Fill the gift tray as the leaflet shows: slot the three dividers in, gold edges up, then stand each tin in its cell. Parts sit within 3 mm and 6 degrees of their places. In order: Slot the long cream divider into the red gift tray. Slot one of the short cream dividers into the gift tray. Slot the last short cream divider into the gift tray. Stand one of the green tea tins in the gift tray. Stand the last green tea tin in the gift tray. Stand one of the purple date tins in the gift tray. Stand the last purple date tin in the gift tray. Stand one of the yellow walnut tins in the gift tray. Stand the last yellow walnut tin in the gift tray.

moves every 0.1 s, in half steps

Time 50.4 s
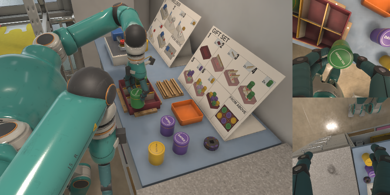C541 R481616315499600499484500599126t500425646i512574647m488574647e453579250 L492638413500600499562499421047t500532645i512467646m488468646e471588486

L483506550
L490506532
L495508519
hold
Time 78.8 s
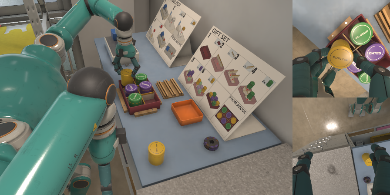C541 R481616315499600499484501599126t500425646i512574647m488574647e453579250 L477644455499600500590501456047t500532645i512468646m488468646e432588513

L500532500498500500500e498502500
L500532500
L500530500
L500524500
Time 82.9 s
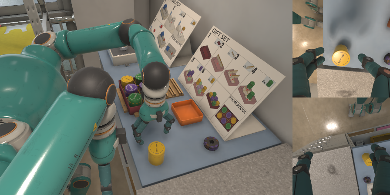C541 R481616315499600499484501599126t500425646i512574647m488574647e453579250 L508642364500600501592500540076t500547645i512454647m488454647e487587436

L514508457498494498500
L509510474
L504508489
L502504498
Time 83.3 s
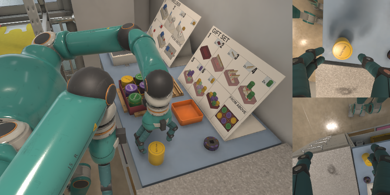C541 R481616315499600499484501599126t500425646i512574647m488574647e453579250 L510644359500600500591500541076t500547645i512454647m488454647e487588429

hold
L500500500
Lt500498500i500502500m500502500
L500504502t500495500i500505500m500505500
L503512504
L505522503t500495500i500505500m500505500
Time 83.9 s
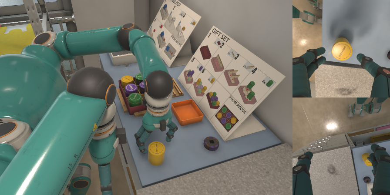C541 R481616315499600499484501599126t500425646i512574647m488574647e453579250 L510645360500600500591500541069t500543645i512458647m488458647e487589430

L504528501t500495500i500505500m500505500
L502528502t500495500i500505500m500505500
L500524502t500495500i500505500m500505500
L500518500t500495500i500505500m500505500
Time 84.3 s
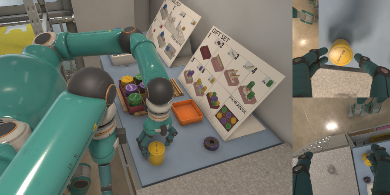C541 R481616315499600499484501599126t500425646i512574647m488574647e453579250 L511651360500600500591500541058t500538645i512463647m488463647e488592430

L500512500t500495500i500505500m500505500
L500506500t500495500i500505500m500505500
Lt500495500i500505500m500505500
Lt500499500i500501500m500501500
Lt500490498i500507499m500507499
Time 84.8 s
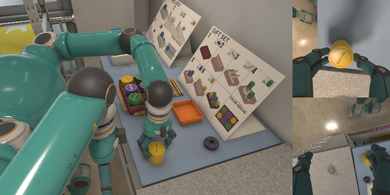C541 R481616315499600499484501599126t500425646i512574647m488574647e453579250 L511653360500600500591500541048t500533645i512468647m488468647e488593430

Lt500481495i500514497m500514497
Lt500476492i500518495m500518495
Lt500477493
L500494500t500477493i500519495m500519495
L500484500
L500464500
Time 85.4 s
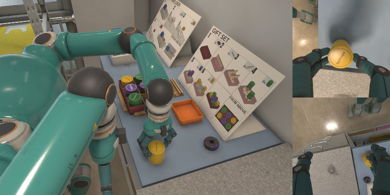C541 R481616315499600499484501599126t500425646i512574647m488574647e453579250 L511650360500600500591500541047t500532645i512468646m488468646e488592430

L500444500500498500500
L499430506500494500500
L499426516500488500500
L498440533500482500500
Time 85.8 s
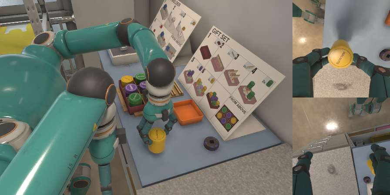C541 R481616315499600499484501599126t500425646i512574647m488574647e453579250 L511635363500600500588500547047t500532645i512468646m488468646e486585431

L494462546500480502500
L494482566500476502500
L493492585500470500500
L494498597500466500500
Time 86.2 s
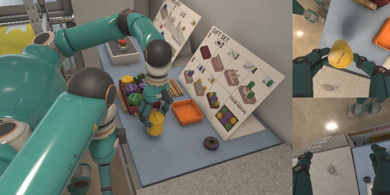C541 R481616315499600499484500599126t500425646i512574647m488574647e453579250 L509632378500600500577500564047t500532645i512468646m488468646e485581445

L491500603500466500500
L491500605500464500500
L491500605500464500500
L491502605500464502500e460496593
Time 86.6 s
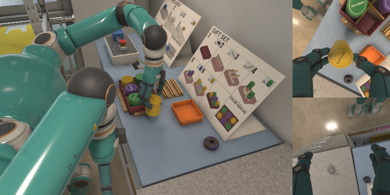C541 R481616315499600499484500599126t500425646i512574647m488574647e453579250 L507632401501600500557500582047t500532645i512468646m488468646e480581467

L491504605500464502500e453496588
L492508601500466502500e452500580
L491514595500468500500
L492518577500476500500
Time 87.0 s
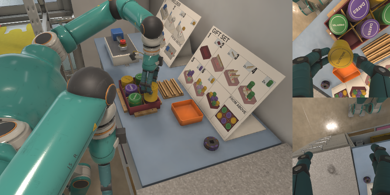C541 R481616315499600499484500599126t500425646i512574647m488574647e453579250 L505634420500600499537501593047t500532645i512468646m488468646e469581485

L495524558500484500500
L498524535502492500500
L499520516
L501512506
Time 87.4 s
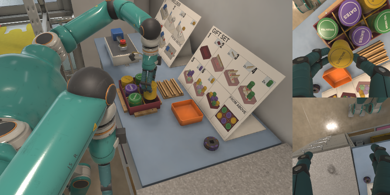C541 R481616315499600499484501599126t500425646i512574647m488574647e453579250 L504639429500600500530500595047t500532645i512468646m488468646e464584491

L500504502500500502500
hold
L500498500500500500500
L500500500
L500504500
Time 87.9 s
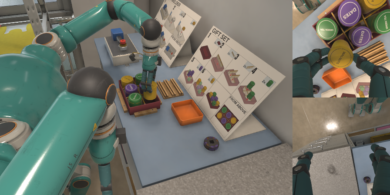C541 R481616315499600499484501599126t500425646i512574647m488574647e453579250 L504640429500600500530500595047t500532645i512468646m488468646e464584491

L500510500
L502520500
L502528500
L500534500
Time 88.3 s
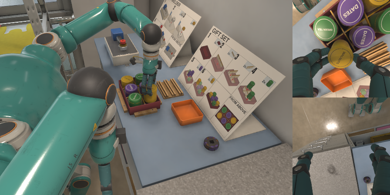C541 R481616315499600499484501599126t500425646i512574647m488574647e453579250 L504644429500600500530500595047t500532645i512468646m488468646e465586491

L498534500
L500530500
L500526500
L500518500
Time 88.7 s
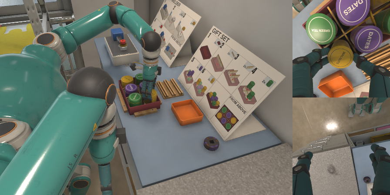C541 R481616315499600499484501599126t500425646i512574647m488574647e453579250 L504651429500600500530500595047t500532645i512468646m488468646e465589492

L500512500
L500506500
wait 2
Lt500485496i500512497m500512497
Lt500496500i500503500m500503500
Lt500501500i500499500m500499500
Lt500502500i500498500m500498500
L500500500t500503500i500497500m500497500
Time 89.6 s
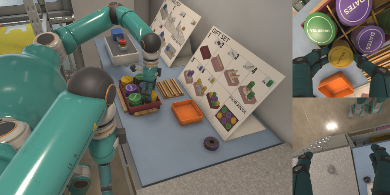C541 R481616315499600499484501599126t500425646i512574647m488574647e453579250 L504652429500600500530500595051t500534645i512466647m488466647e465590492

Lt500505500i500495500m500495500
Lt500514500i500488500m500488500
Lt500511500
L500492500
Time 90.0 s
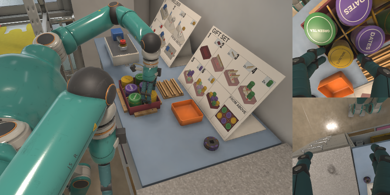C541 R481616315499600499484501599126t500425646i512574647m488574647e453579250 L504652429500600500530500595071t500545645i512457647m488457647e465590492

L500480500m500497500
L500460502
L497442505
L487434519
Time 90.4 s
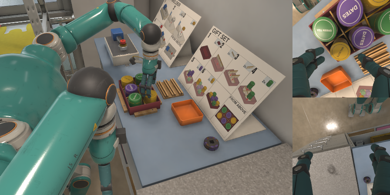C541 R481616315499600499484501599126t500425646i512574647m488574647e453579250 L504642430500600500530500595076t500547645i512454647m488454647e464586492

L476438537
L465448562500500502500e442470539
L452460582
L444472592
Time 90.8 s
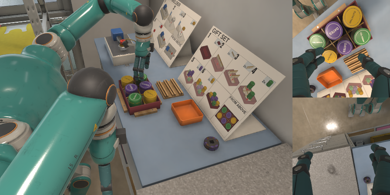C541 R481616315499600499484500599126t500425646i512574647m488574647e453579250 L497632442500600500530500595076t500547645i512454647m488454647e452581500

L443480596
L446488593
L447492587
L455496576
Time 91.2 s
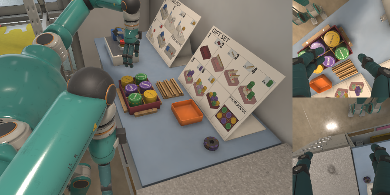C541 R481616315499600499484500599126t500425646i512574647m488574647e453579250 L483629464500600500530500595076t500547645i512454647m488454647e430581511

L465498562
L475500541
L484500525
L492500514
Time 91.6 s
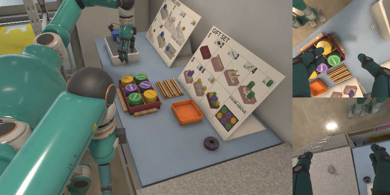C541 R481616315499600499484500599126t500425646i512574647m488574647e453579250 L478629472500600500530500595076t500547645i512454647m488454647e419581514

hold
hold
hold
hold
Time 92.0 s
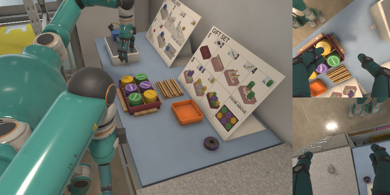C541 R481616315499600499484501599126t500425646i512574647m488574647e453579250 L478629472499600500530500595076t500547645i512454647m488454647e418581514

hold
hold
hold
hold
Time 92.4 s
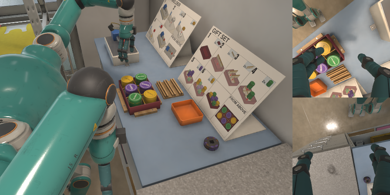C541 R481616315499600499484501599126t500425646i512574647m488574647e453579250 L478629472499600500530500595076t500547645i512454647m488454647e418581514

done
